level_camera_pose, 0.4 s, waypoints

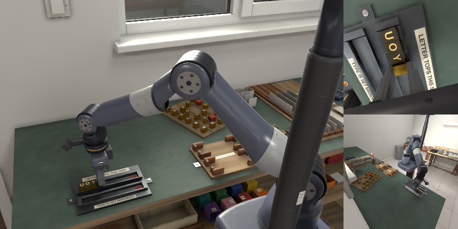R -220 690 774, 1 100 0, -38 0 92, 23. Base. Camera 728, 1 50 86, 100 -1 0
R445672443501600500462500592023 B500500500

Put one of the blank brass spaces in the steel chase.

R444674443500600500462500592000
